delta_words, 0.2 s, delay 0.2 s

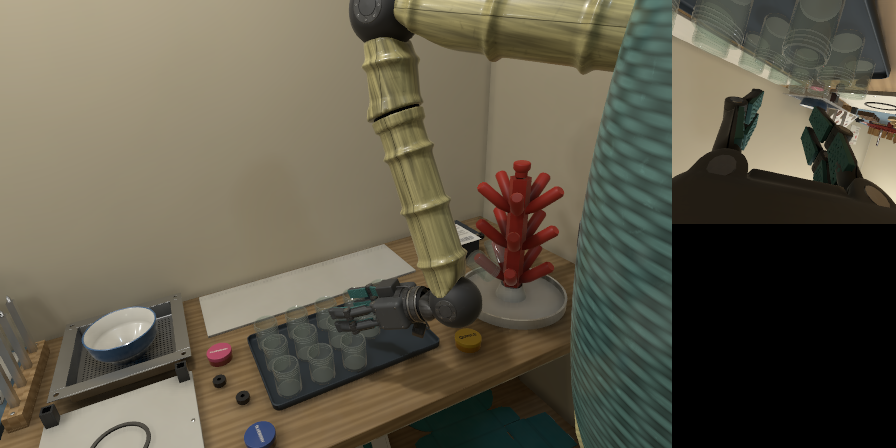R -22 527 728, -79 36 50, -54 1 -84, 62. Camera 673, -4 42 91, 100 9 0

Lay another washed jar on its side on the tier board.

R down 14 near 3 ccw 2 tipleft 1
